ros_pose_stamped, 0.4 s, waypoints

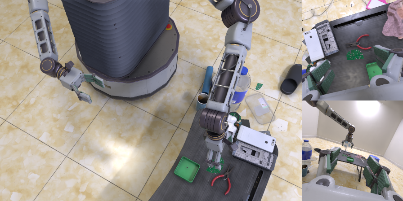R 479 170 491, 2 100 1, 100 -2 1, 78. L 435 727 408, 0 31 -95, 100 3 1, 112. Camera 903 705 1500, -43 -26 -86, -50 86 -2
right_pose: {position: {x: 0.4789, y: 0.1704, z: 0.4909}, orientation: {x: -0.501, y: -0.496, z: -0.507, w: 0.496}}
right_gripper: {position: 0.0777}
left_pose: {position: {x: 0.4349, y: 0.7269, z: 0.4082}, orientation: {x: -0.687, y: -0.709, z: -0.113, w: 0.110}}
left_gripper: {position: 0.1120}

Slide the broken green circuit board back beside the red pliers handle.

right_pose: {position: {x: 0.4788, y: 0.1705, z: 0.4908}, orientation: {x: -0.501, y: -0.496, z: -0.507, w: 0.496}}
left_pose: {position: {x: 0.4348, y: 0.7249, z: 0.4140}, orientation: {x: -0.687, y: -0.710, z: -0.111, w: 0.109}}
